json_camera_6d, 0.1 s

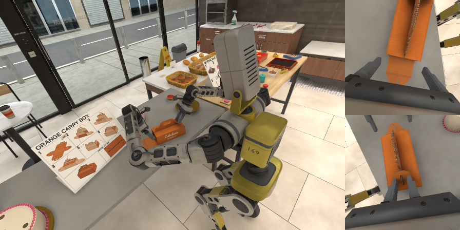R 37 31 1097, -39 85 36, -42 -51 75, 24. L -142 105 1047, 44 60 67, 42 52 -75, 110. Base. Camera 781, -10 -79 -60
{"right": {"position": [0.037, 0.031, 1.097], "rotation": [-0.816, -0.141, -0.560, -0.424, -0.512, 0.747], "gripper": 0.024}, "left": {"position": [-0.142, 0.105, 1.047], "rotation": [0.793, -0.609, 0.026, 0.421, 0.516, -0.746], "gripper": 0.110}, "base": [0.000, 0.000, 0.000]}

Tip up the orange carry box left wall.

{"right": {"position": [0.038, 0.033, 1.098], "rotation": [-0.818, -0.138, -0.558, -0.424, -0.511, 0.748], "gripper": 0.024}, "left": {"position": [-0.155, 0.136, 1.061], "rotation": [0.833, -0.545, 0.095, 0.419, 0.511, -0.750], "gripper": 0.110}, "base": [0.000, 0.000, 0.000]}
